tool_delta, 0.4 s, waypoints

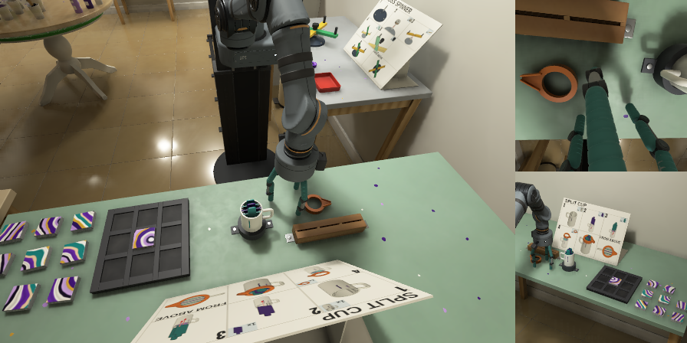R 92 606 412, -1 100 0, -53 0 -85, 88. Camera 1427, 0 76 65, 100 0 0

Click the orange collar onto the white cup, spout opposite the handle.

R508495460500500500499
